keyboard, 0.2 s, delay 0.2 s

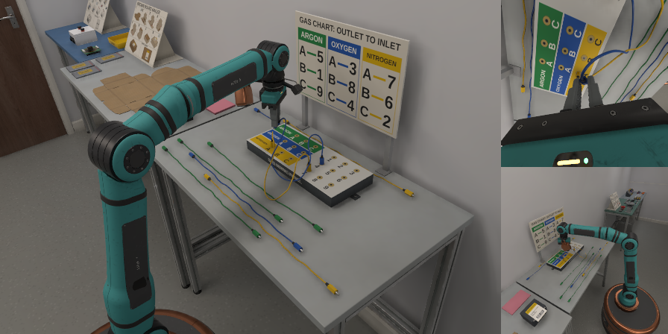R 26 678 1216, 0 100 1, -37 1 -93, 13. Base. Camera 1717, -5 57 82, 100 8 0

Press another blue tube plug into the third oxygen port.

> d24 f5 s5 k1 q6 l9 x13
